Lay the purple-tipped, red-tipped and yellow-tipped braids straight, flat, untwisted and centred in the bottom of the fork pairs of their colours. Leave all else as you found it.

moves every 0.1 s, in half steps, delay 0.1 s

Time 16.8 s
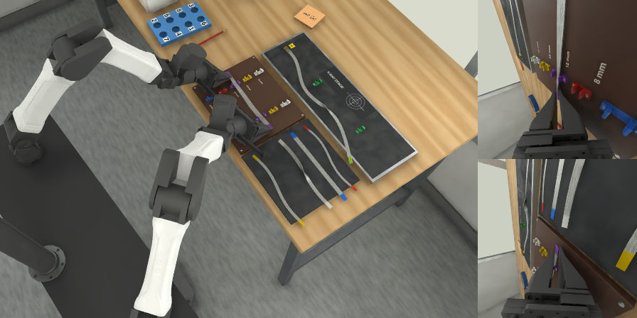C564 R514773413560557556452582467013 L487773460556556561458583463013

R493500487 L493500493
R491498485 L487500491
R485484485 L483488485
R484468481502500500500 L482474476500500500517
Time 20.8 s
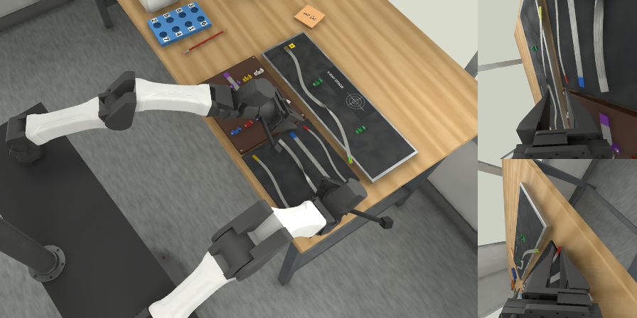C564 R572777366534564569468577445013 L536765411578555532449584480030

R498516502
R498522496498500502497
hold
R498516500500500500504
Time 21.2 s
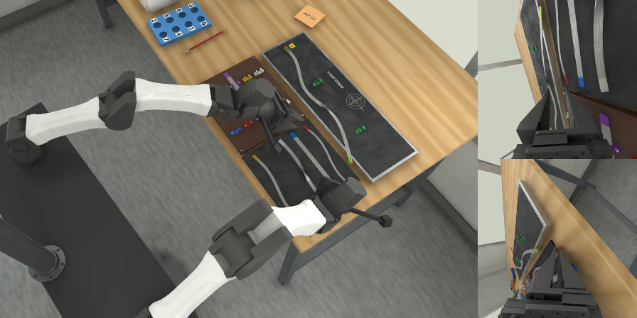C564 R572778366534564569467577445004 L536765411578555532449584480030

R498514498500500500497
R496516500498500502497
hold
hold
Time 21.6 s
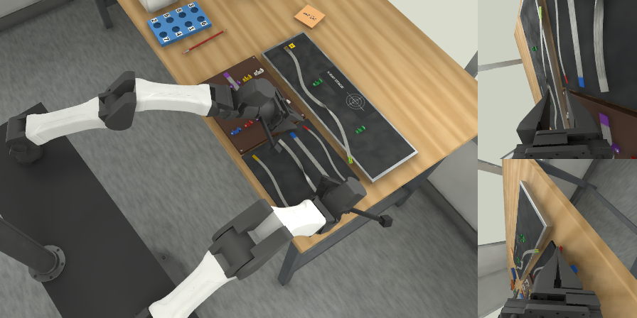C564 R572778367534564569468577445000 L536765411578555532449584480030

R496508496 L497512492
R486470499500502502500 L489500481500502500500
R478424504502504500500 L478488468500500498500
R470384518504506498500 L471478460
R471360538506506495500 L473464456
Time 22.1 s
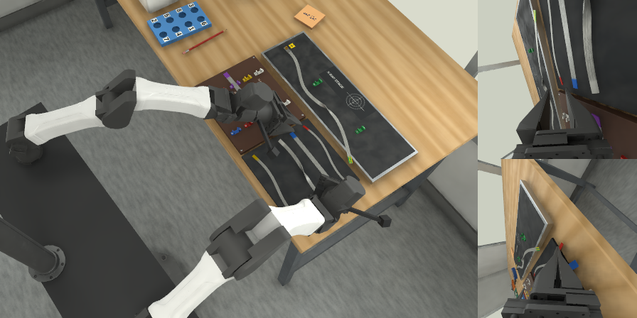C564 R569772367534564569466577445000 L533768408576556531448583480030

R463364555507504493500 L476456454
R458380567504504494500 L474456452
R454402579504506498500 L468466447
R451416586502506500500 L464478445498498494500
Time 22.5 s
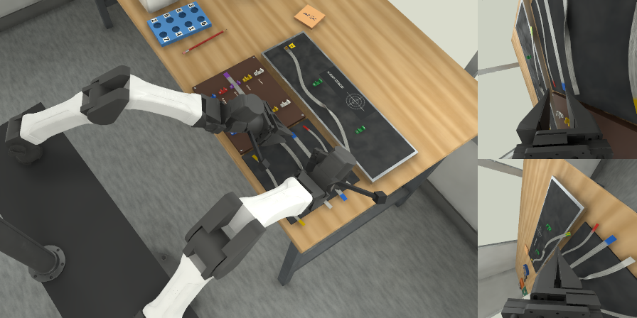C564 R562750378538561570466579449000 L527766399577555531448583480030

R451418586502506498500 L462488447
R453416584504506496500 L466492449
R449428580504506496500 L468490451
R444442578502506500500 L470488453
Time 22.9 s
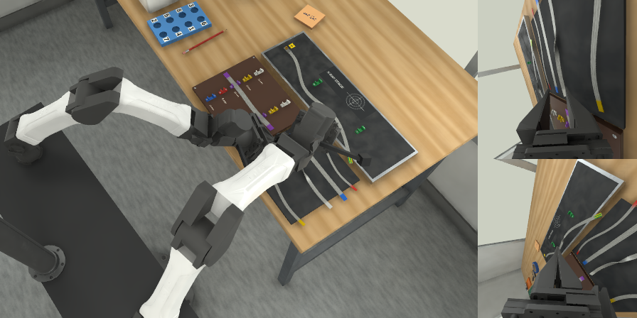C564 R553732394542558570466581453000 L519767388577555531448583480030

R438452569500504502500 L475484462
R437452559500504500500 L484482473
R434440543502506498500 L493482485
R435430529504506498500
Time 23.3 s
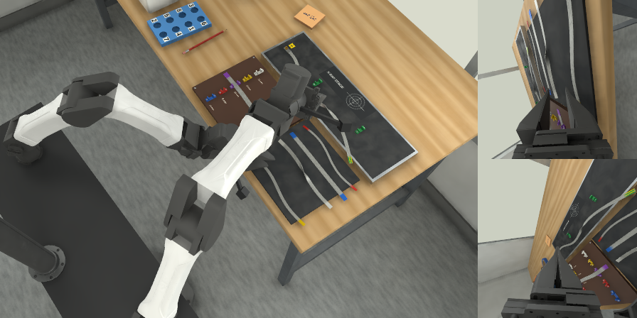C564 R541719407544556570466583456000 L514768382577556531448583480030

R437446511504506498500 L502480496
R438468495504506498500
R442480475502504500500
R449476462502502500500
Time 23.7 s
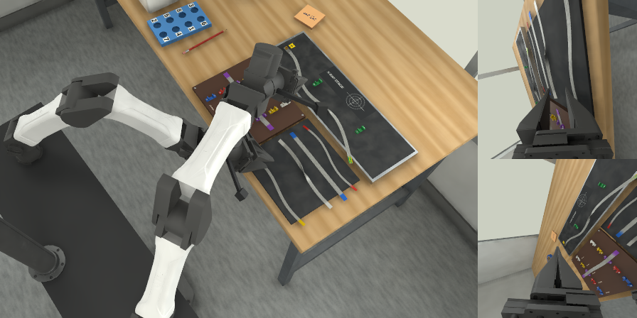C564 R530713409547555569465584458000 L514768382577556531448583480030

R456476450502500498500
R462484443502502498500
R475498438500500500500
R487512435
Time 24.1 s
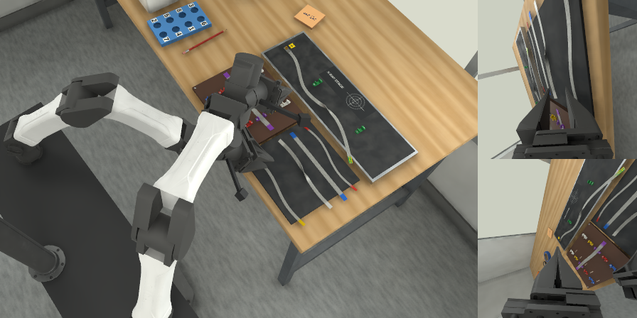C564 R522712399547556568464583457000 L514768382577556531448583480030

R495524433498498500500
R510530429498500500500
R526528422498500500500
R535526419500500500500
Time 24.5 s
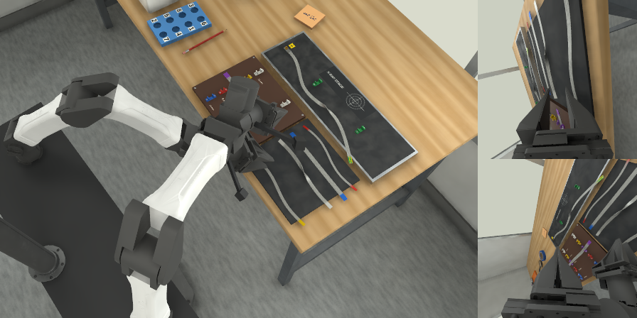C564 R522719386546558567463581455000 L514768382577556531448583480030

R536522423500500500500
R534522430500500500500
R528518446500498500500
R521514460500498500500
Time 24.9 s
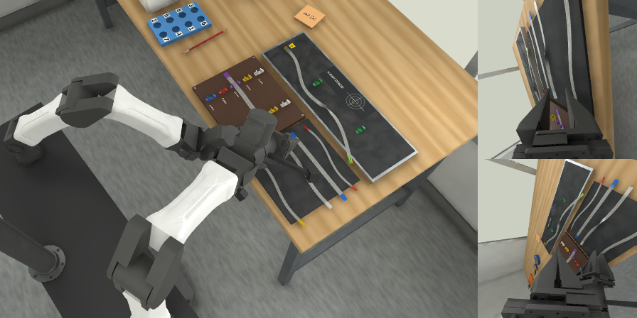C564 R529725372546560566462580454000 L514768382577556531448583480030

R514504475
hold
hold
hold
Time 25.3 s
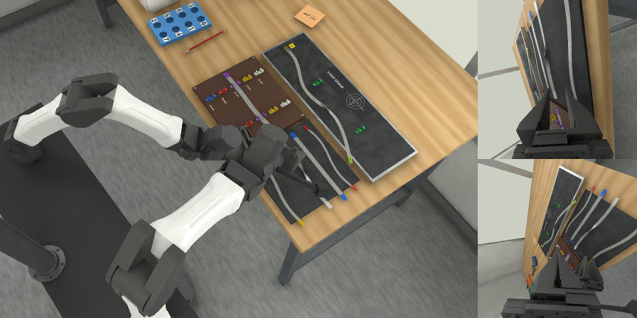C564 R531728368545561565462579453000 L514768382577556531448583480030

R532522497500496498513
R567552495500494500500
R587578491498492502500
R585584489496492502500
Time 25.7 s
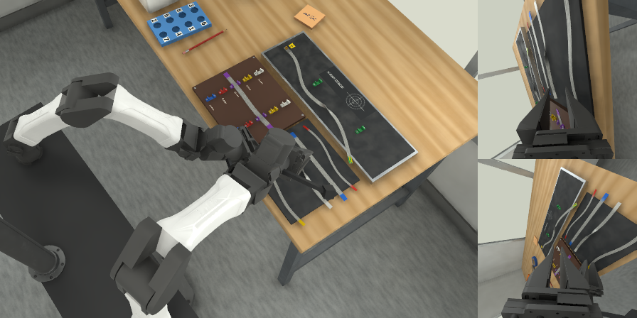C564 R539733367544560566463580452013 L514768382577555531448583480030

R579578488498492500500
R579572488500492500500
R581572489502492500500
R579574488500492500500
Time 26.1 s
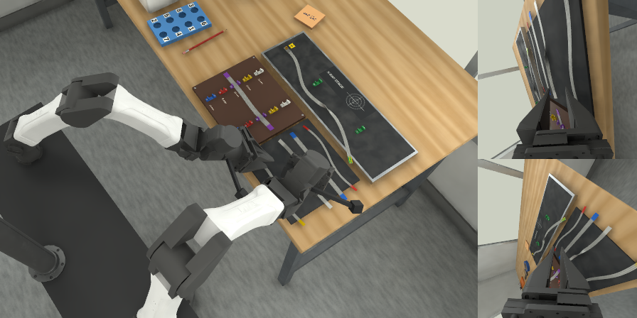C564 R554749364539563567464578448013 L514768382577556531448583480030

R573580488500492500500
R569584490500492500500
R559580491500494500500
R547572494500494500500
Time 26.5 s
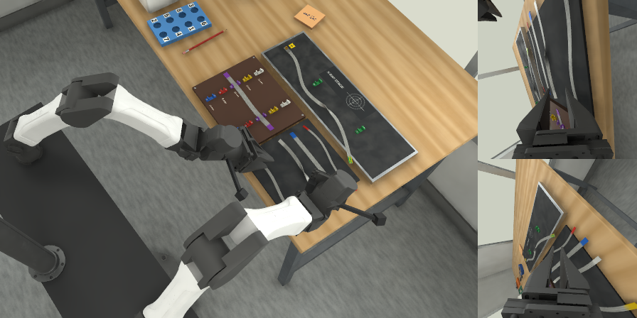C564 R567764361536563569467578446013 L514768382577556531448583480030

R528558502500498500500
R513546511
R509534509
R507524509
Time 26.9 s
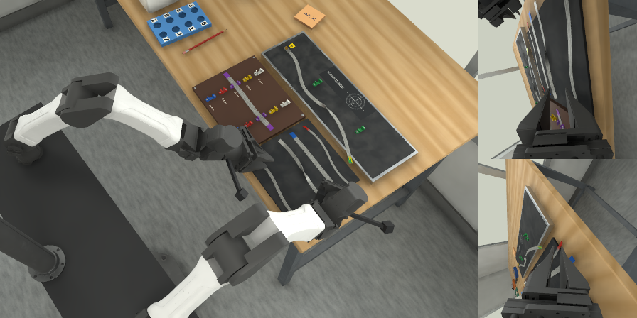C564 R571774362535564569467577445013 L514768382577556531448583480030

R505516512
R501514512
R501512512
hold
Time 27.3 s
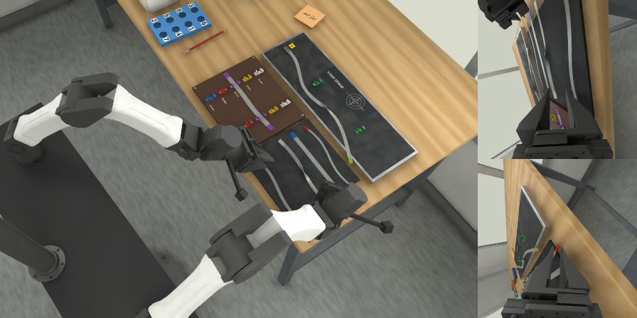C564 R572776363535563569467577446013 L514768382577555531448583480030

R504508506
hold
hold
hold
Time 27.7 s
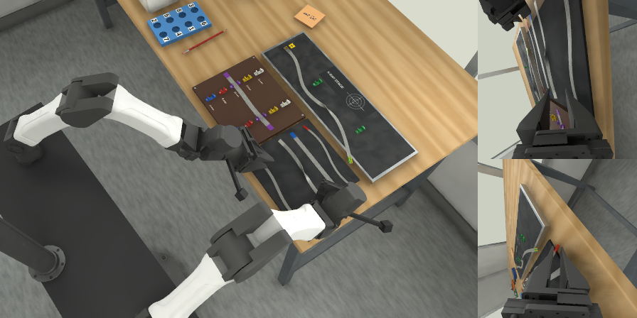C564 R572777363535563569467577445013 L514768382577555531448583480030

R502508506498502502500
R503512508
R503510510
R503510508500500500500
R503510508
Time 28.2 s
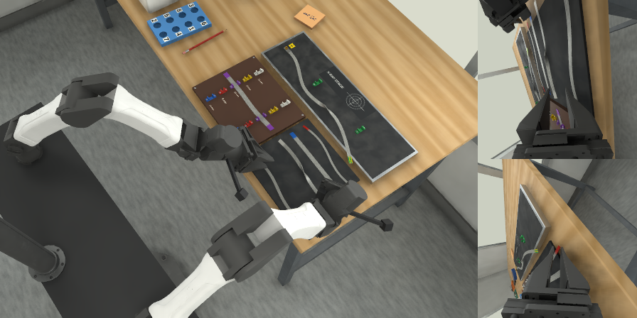C564 R572777364535564569467577445013 L514768382577555531448583480030

R501510508500500500500
hold
hold
hold
R506510495500502500500
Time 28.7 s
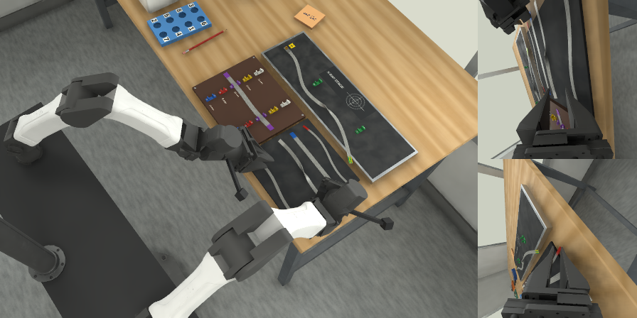C564 R573777365535563569468577446013 L514768382577555531448583480030

R511510485500504500500
R507516489498504502500
R503526490
hold
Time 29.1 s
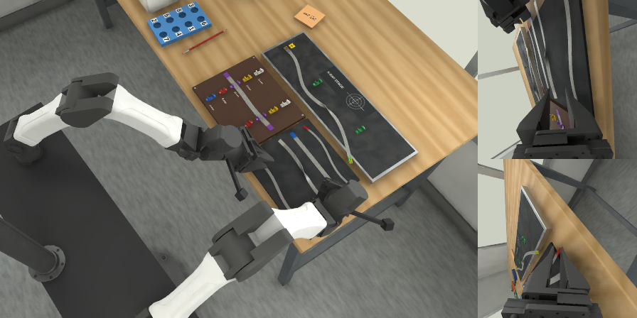C564 R574777364536563569467577446013 L514768382577555531448583480030

hold
R505512492
hold
R502512496
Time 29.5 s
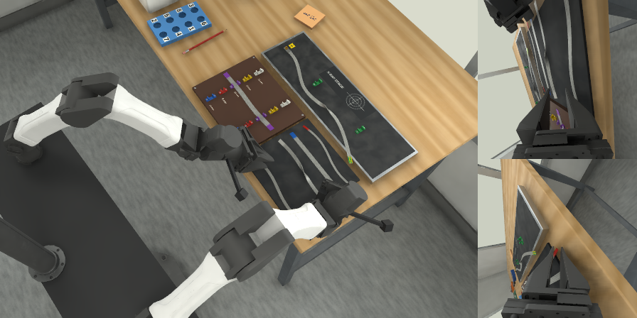C564 R574778364536564568467577446013 L514768382577555531448583480030

R496512506500500502500
R489512515500498502500
R487512517498496500500
R484510521
hold
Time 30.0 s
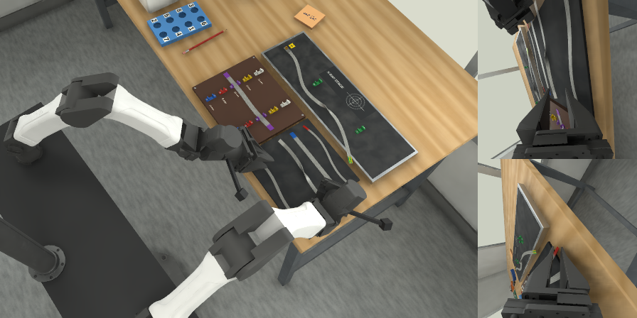C564 R572778366535564569468577445013 L514768382577555531448583480030

R493512509500498502500
hold
R493512507500498502497
hold
R494512505500498502497
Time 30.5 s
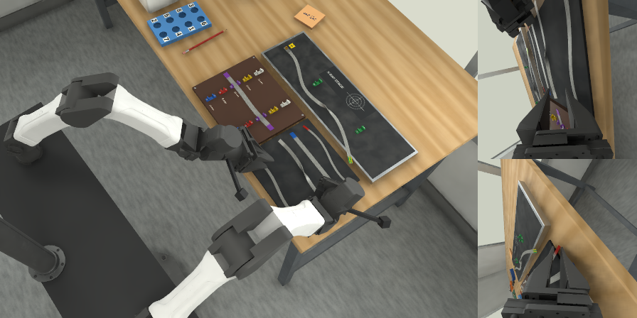C564 R572778367535564569468577445010 L514768382577555531448583480030

hold
R494512505500498502497
hold
hold
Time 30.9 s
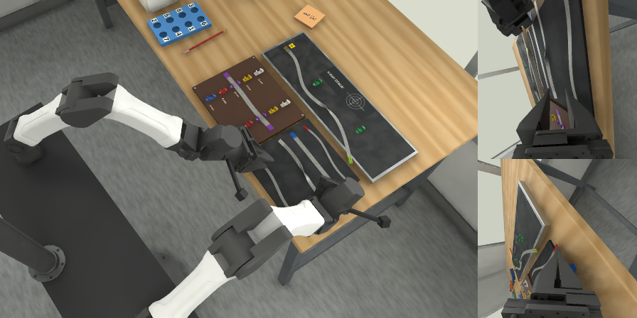C564 R572778367535564569468577445000 L514768382577555531448583480030

hold
R496512506500498502513
hold
hold
hold
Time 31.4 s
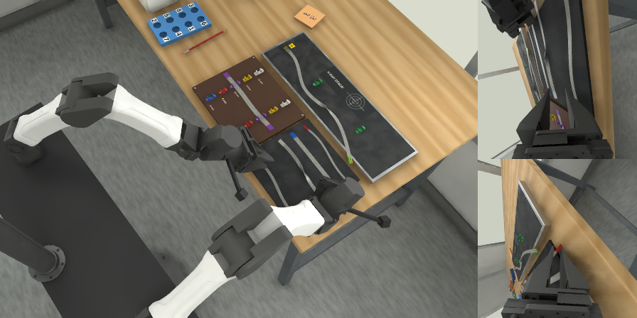C564 R572778367535564569468577445013 L514768382577555531448583480030

R499510508
R509506515502498498500
R511508517
R505512512
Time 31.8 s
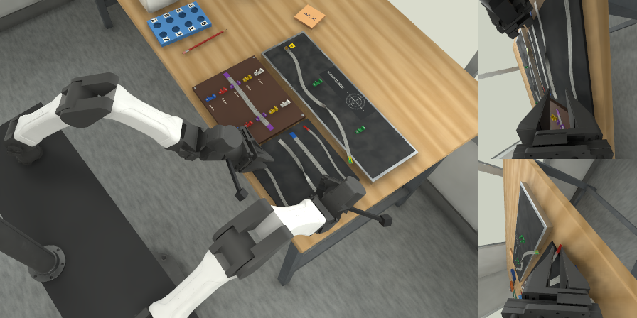C564 R573778368536563569469578445013 L514768382577555531448583480030

R499514508
hold
hold
R496494496500502504500
R497476490500506506500
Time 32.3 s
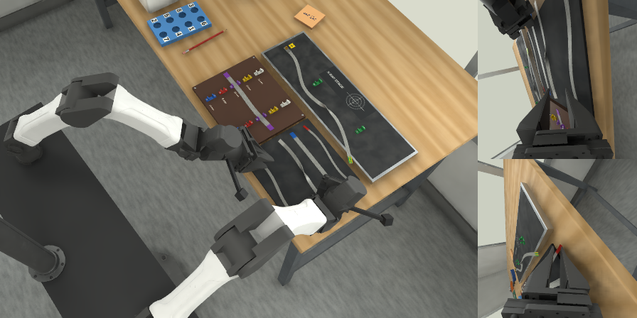C564 R574778368536563569468578446013 L514768382577555531448583480030

R489454509500504504500
R483438535500502498500
R469454560
R453478580500500498500
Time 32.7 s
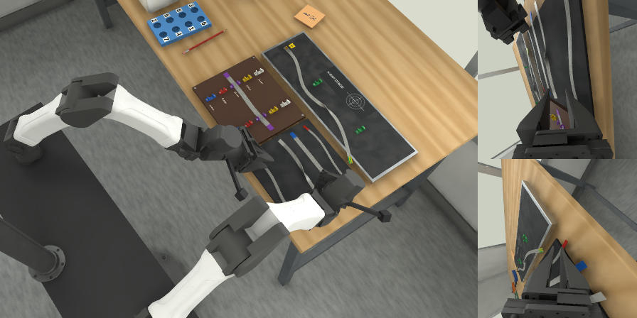C564 R571774371535565568465576445013 L514768382577555531448583480030

R446488592
R452490594
R464508575502500498500
R474528552502502500500
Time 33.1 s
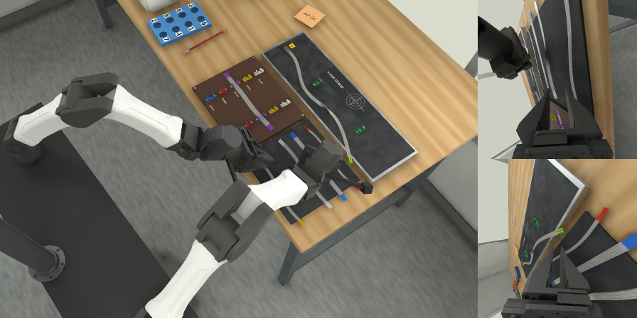C564 R561770389536563569467578447013 L514768382577555531448583480030

R479540530
R489538515
R495530508498500502500
R500522502
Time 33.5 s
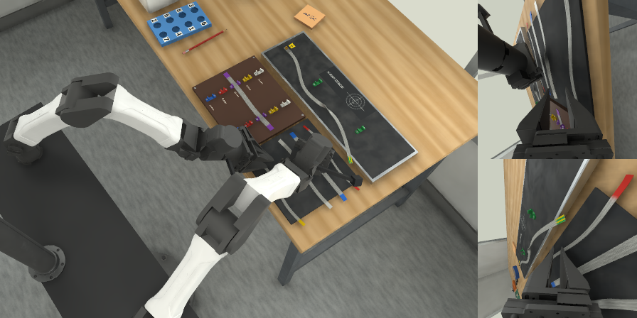C564 R558776393535564568466577446013 L514768382577555531448583480030

R502518496
R507518487498498500500
R510512477498498500500
R517502465500500500500
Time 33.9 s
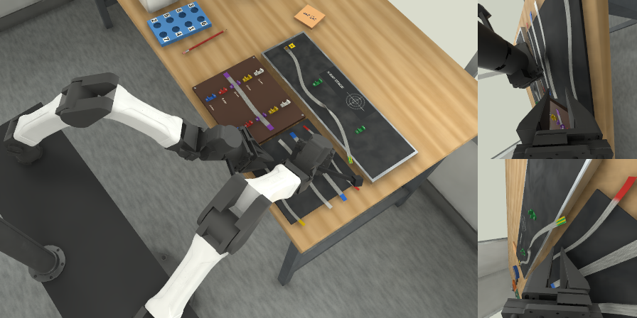C564 R560776392536562570468578447013 L514768382577555531448583480030

R524500454
R531498440
R538498433
R540498431
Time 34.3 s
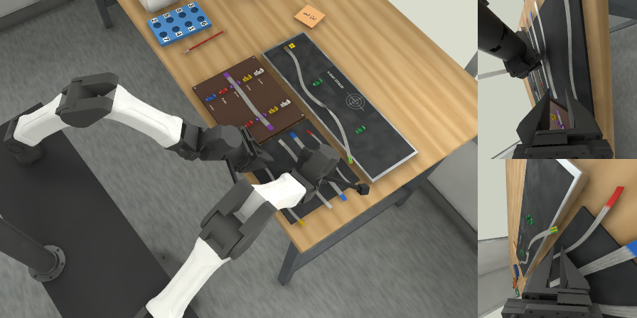C564 R564776384535562571468579447013 L514768382577555531448583480030

R535498437
R529498442
R520502451496502502500
R515504459
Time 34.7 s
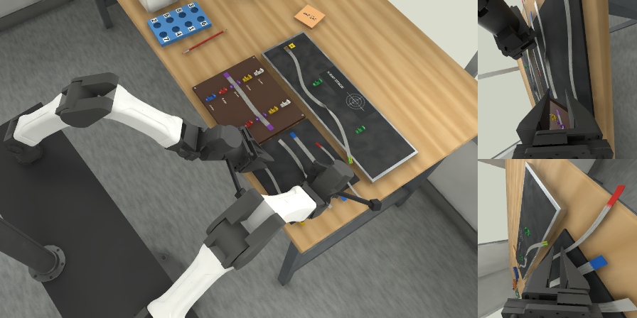C564 R569776375535562570468578447013 L514768382577555531448583480030

R511500469
R508494475
R504486478
R500476476496502502507
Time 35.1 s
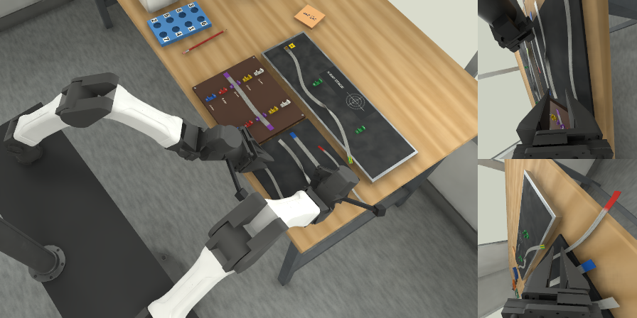C564 R570776372535563570467578446013 L514768382577555531448583480030

R510468457
R521464434
R535474413
R540490407
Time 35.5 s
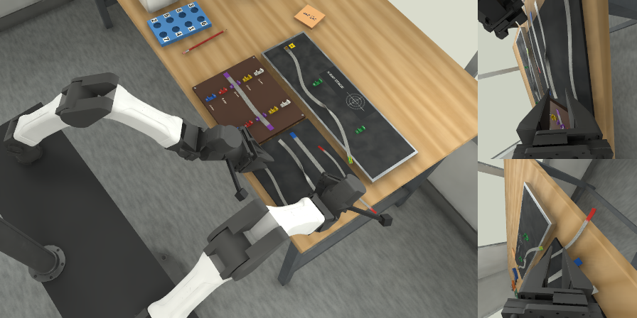C564 R574772361535564568466577445020 L514768382577555531448583480030

R541510413
R536524429
R526528454500498502500
R516534473
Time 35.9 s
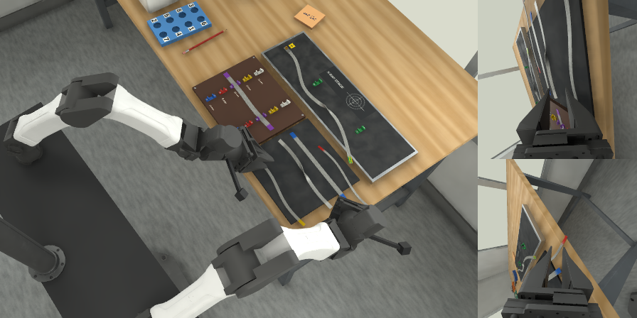C564 R581774347536563569468577446020 L514768382577555531448583480030

R507528485
R500520494
hold
hold
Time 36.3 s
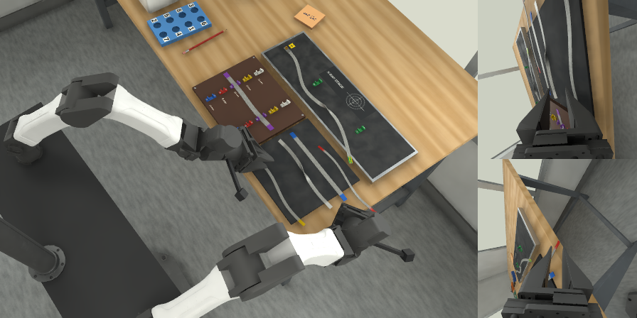C564 R582776345536564568467577445020 L514768382577555531448583480030

R503518512500500502500
R504522524500502504500
R510524527500502502500
R508520527500500500500
R506518523
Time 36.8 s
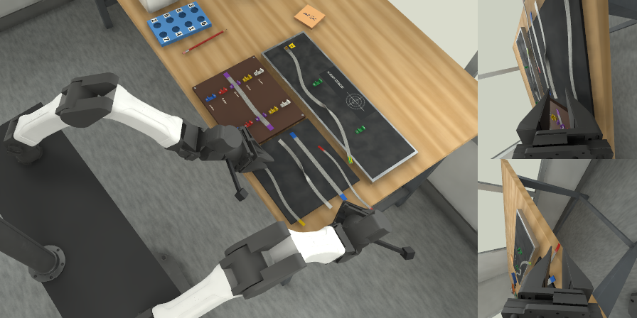C564 R584778349536564568466577446020 L514768382577555531448583480030

R503514516
R501512510
hold
R502510502
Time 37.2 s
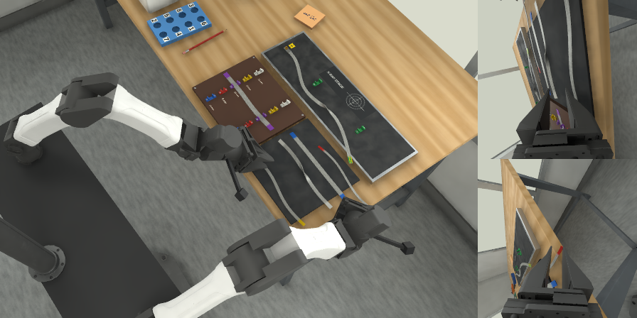C564 R584779351536563568467577446020 L514768382577555531448583480030

R502510502500502500497
hold
R500512502498500500497
hold
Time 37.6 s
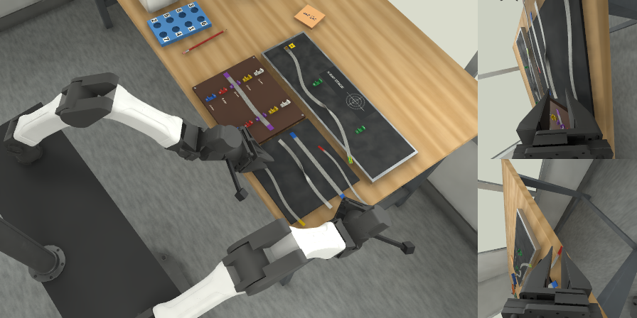C564 R584779351536563569467578446015 L514768382577555531448583480030

R498514502498500502497
hold
R498514502498500502497
hold
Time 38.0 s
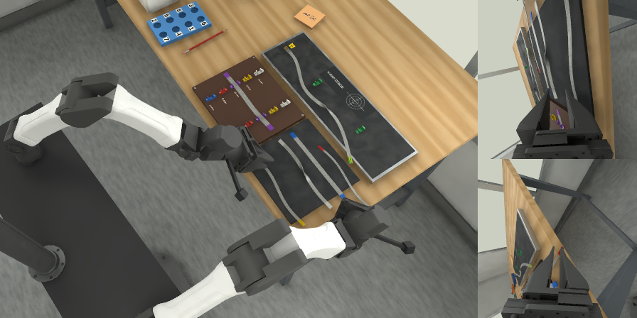C564 R584779351536563569467578446007 L514768382577555531448583480030

R498514502498500502497
hold
R498508502
R496474504498500500500
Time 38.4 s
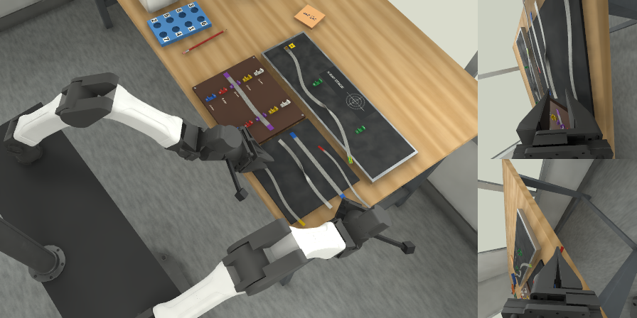C564 R584779351536563569467578446000 L514768382577555531448583480030

R494438505500500500500
R493416509
R495414512
R499438512
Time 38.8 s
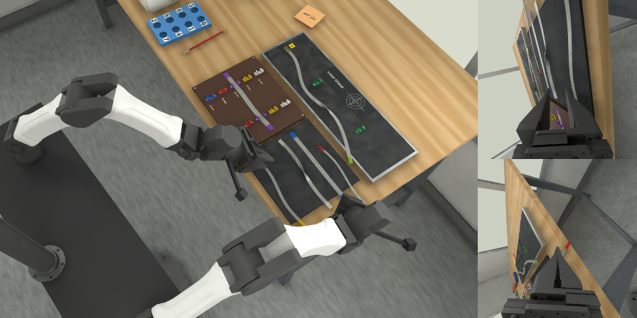C564 R583770352535564568466577446000 L514768382577555531448583480030

R501460508
hold
hold
R501494486500500496516
R499514468
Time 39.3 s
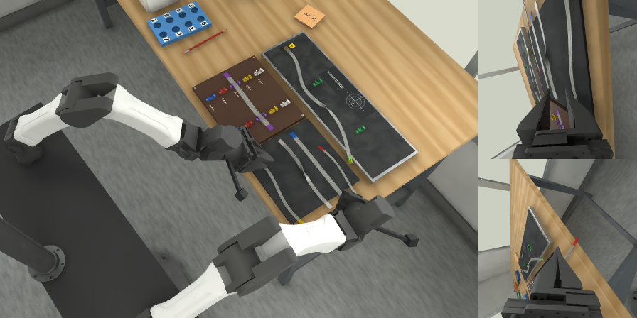C564 R583768352536564568466577446000 L514768382577555531448583480030

R493540463500498500500
R499550468500500502500
R513538491
R515532511500502498500
